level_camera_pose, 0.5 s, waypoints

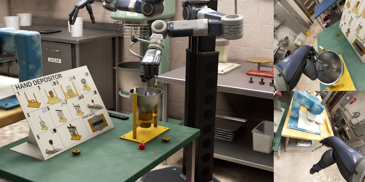R -283 222 2223, 0 100 0, -89 0 -45, 96, tips 15 -12 123, 21 106 124, 4 106 125, -13 107 122, -28 104 102. L 41 412 1664, -2 100 -5, 33 6 94, 13, tips 17 -27 107, 18 -66 108, 6 -43 72, -10 -40 62, -22 -39 56. Base. Camera 1419, 0 26 97, 100 0 0
R429556806500600500411500455096t500500500i500500500m500500500r500500500l500500500 L510603666498600495533506594013t500500500i500500500m500500500r500500500l500500500 B500500500

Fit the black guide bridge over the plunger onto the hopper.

L510592666498600495533506594013m500499501r500500504l501501503
